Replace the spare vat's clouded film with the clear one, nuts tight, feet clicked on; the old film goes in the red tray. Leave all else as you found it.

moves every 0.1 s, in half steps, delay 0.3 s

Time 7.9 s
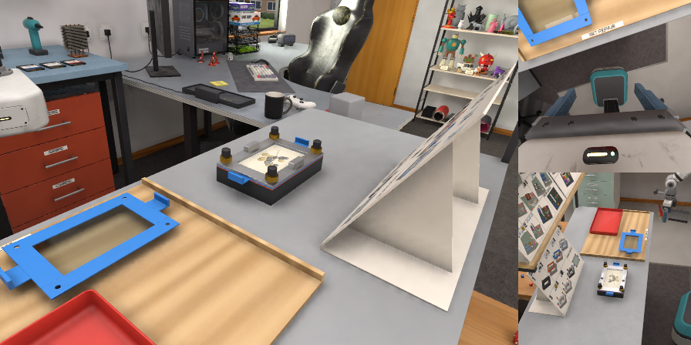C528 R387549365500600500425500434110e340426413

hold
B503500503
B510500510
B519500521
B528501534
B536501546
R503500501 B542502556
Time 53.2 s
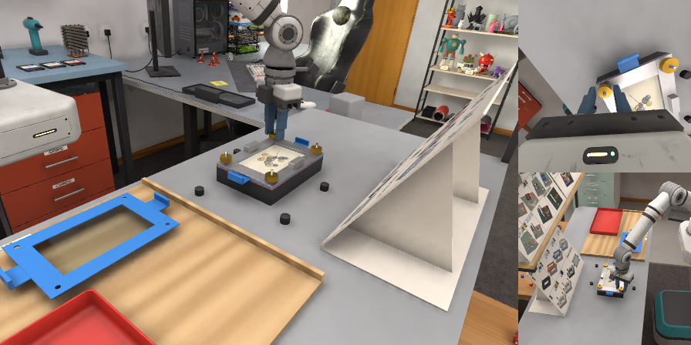C528 R512580443500600500536500407032e437468427

R500498500500618500500
R500500500500616500500
R500500500500616500500
R500500500500618500500
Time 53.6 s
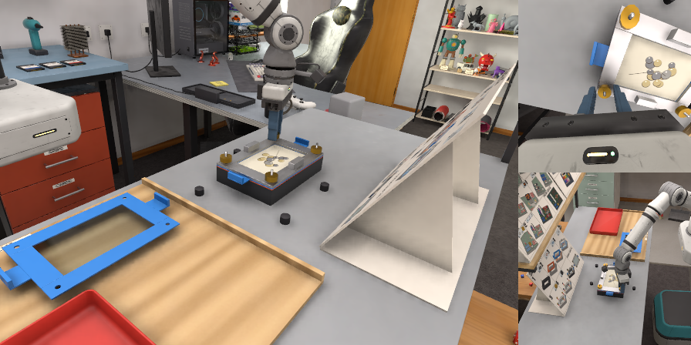C528 R512579443500600500453500412032e437468427

R498500501500618500500
R498500501500590500481
R500498500500544500500
R500498500500512500500
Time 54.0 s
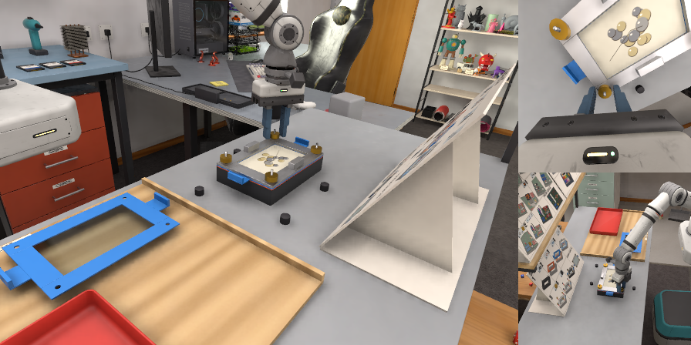C528 R512580443500600500403500478032e437469427

hold
hold
hold
R500500500502474499500
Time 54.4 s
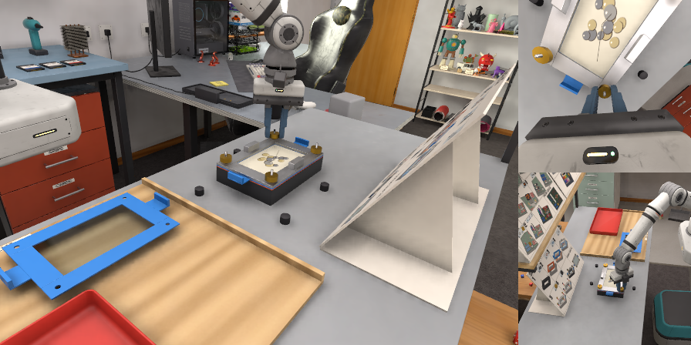C528 R512580443500600500400500497022e437469427

R500500500502430499500
R500500500500396500500
R500500500500384500500
R500500500500382500500
R500500500500384500500
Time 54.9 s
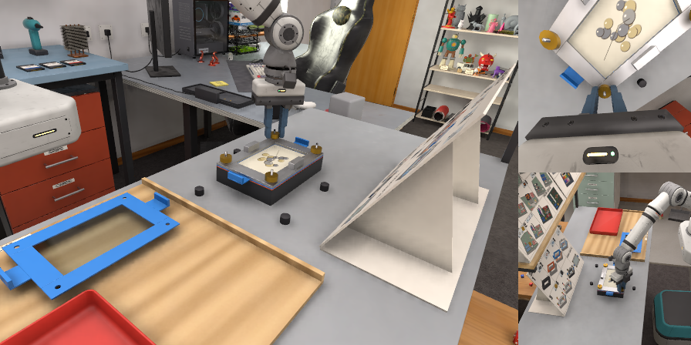C528 R512580443500600500416500446022e437469427

R500500500500384500500
R500500500502382499500
R500500500502382499500
R500500500500384500500
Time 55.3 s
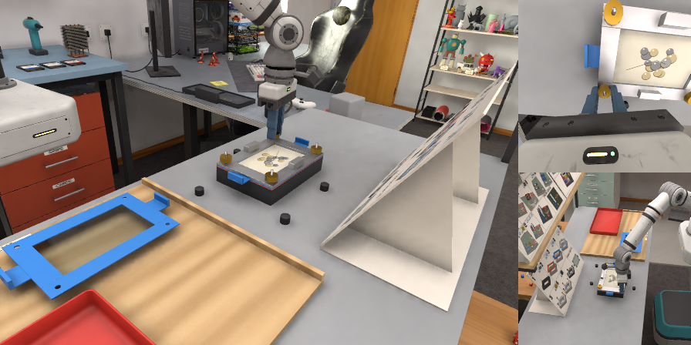C528 R512579443500600500475500403022e437469427

R500500500500384500500
R500500500500382500500
R500500500500382500500
R500500500500384500500
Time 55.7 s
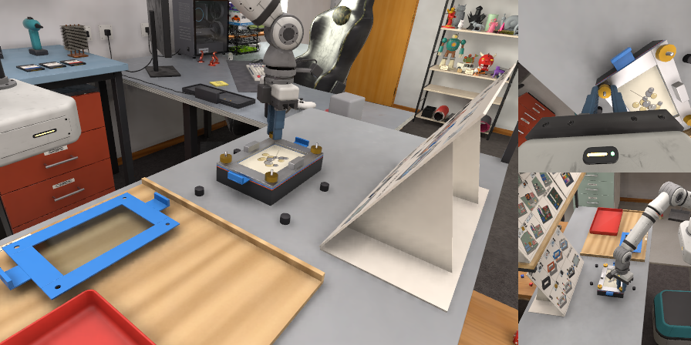C528 R512579443500600500557500418022e437469427

R500500500500384500500
R500500500500382500500
R500500500500382500500
R500500500500384500500
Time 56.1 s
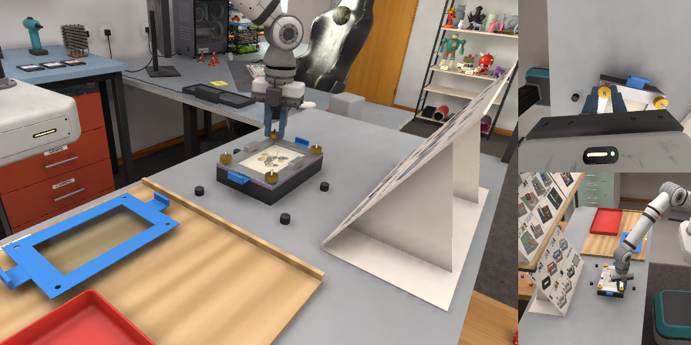C528 R512579443500600500600500500022e437469427

R500500500500384500500
R500500500500382500500
R500500500500382500500
R500500500500384500500
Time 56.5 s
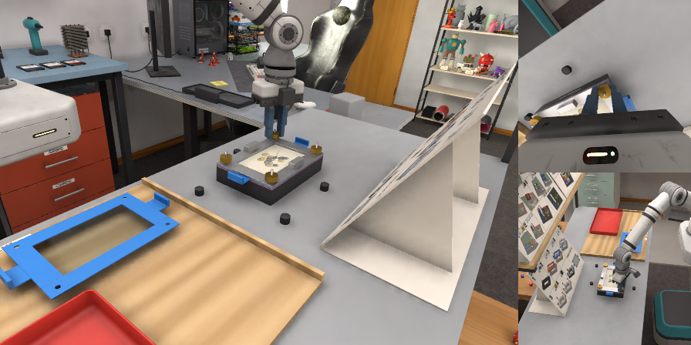C528 R512579443500600500573500568022e437468427

R500500500500410500500
R500500500500454500500
hold
hold
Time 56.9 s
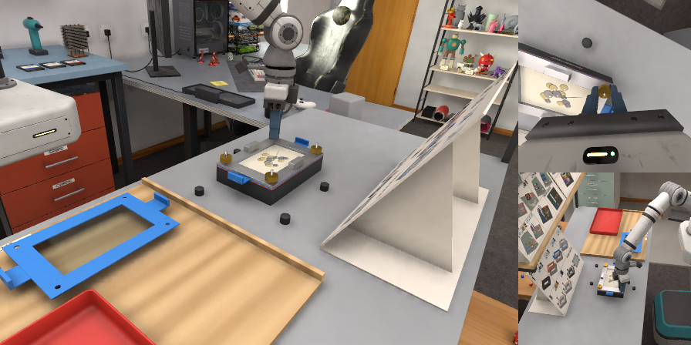C528 R512579443500600500503500600022e437468427

hold
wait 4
R500502500500500500510
hold
hold
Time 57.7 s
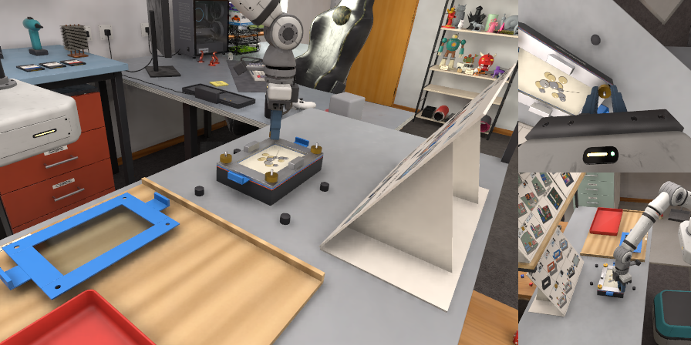C528 R512579443500600500498500600022e437468427

hold
R500498500500526500500
R500498500500570500500
R500500500500604500500
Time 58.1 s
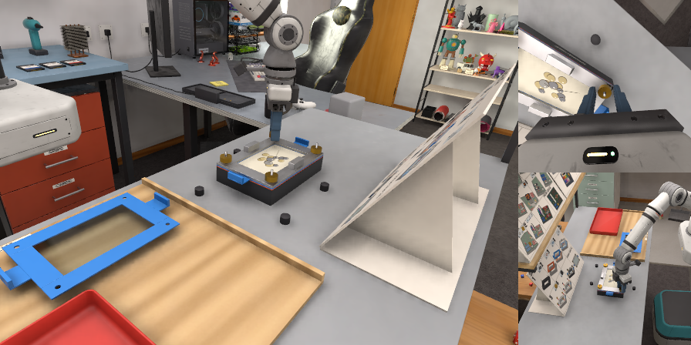C528 R512580443500600500499500600032e437469427

R498500501500616500500
R498500501500616500500
R500498500500616500500
R500500500500618500500
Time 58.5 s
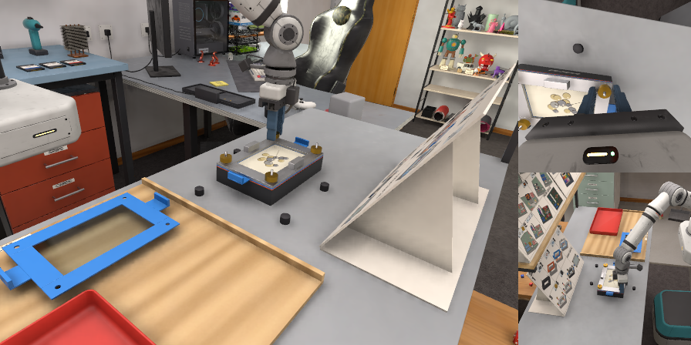C528 R512580443500600500559500581032e437469427

R500500500500618500500
R500500500500616500500
R500498500500616500500
R500500500500616500500
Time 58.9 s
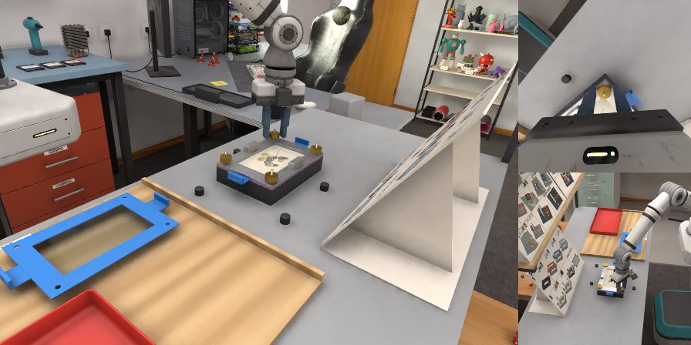C528 R512580443500600500600500508032e437469427

R500500500500618500500
R498500501500618500500
R498498501500616500500
R500498500500616500500
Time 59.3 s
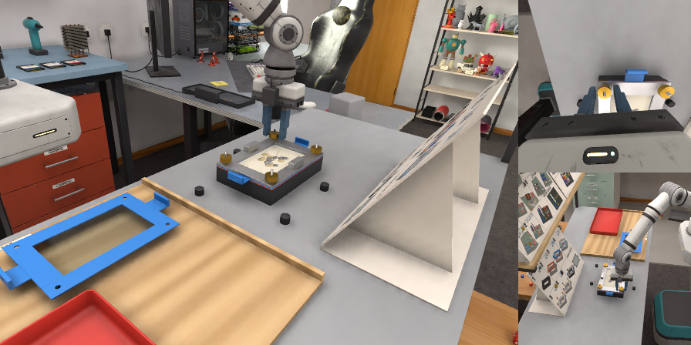C528 R512580443500600500572500430032e437469427

R500500500502616499500
R499500498502618499500
R499500498500618500500
R500500500500616500500
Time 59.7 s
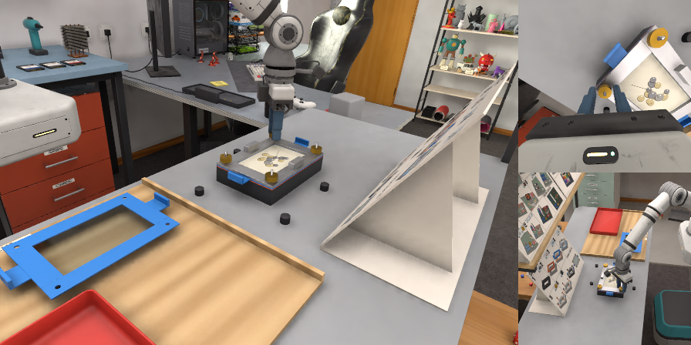C528 R512580443500600500495500400032e437468427

R501500502500616500500
R500498500500616500500
R500498500500616500500
R500500500500592500481
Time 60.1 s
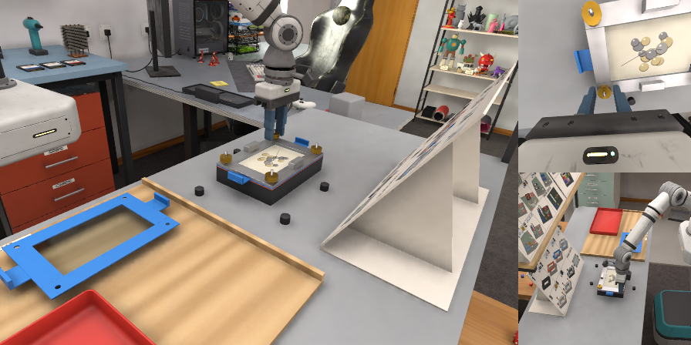C528 R512580443500600500415500448032e437468427

R500500500500546500500
hold
hold
R500500500500500500500
